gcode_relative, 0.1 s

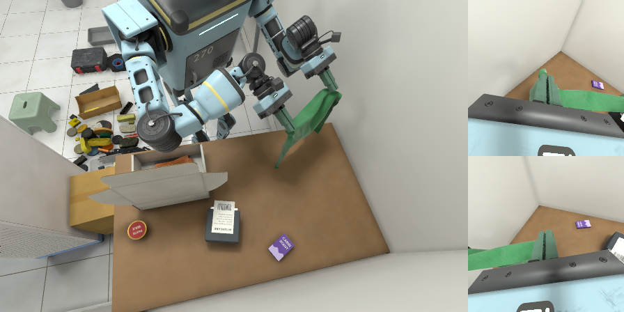R 556 -74 332, 87 5 -49, 6 -100 2, 2. L 546 153 334, 87 3 -49, 3 -100 0, 2. Base. Camera 699 -468 901, -29 32 -90, 67 74 4

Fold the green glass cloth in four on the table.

T1 G91 G1 X0.0 Y0.0 Z0.0 A0.0 B0.0 C0.0 S5.1
T2 G91 G1 X0.0 Y0.0 Z0.0 A0.0 B0.0 C0.0 S4.4
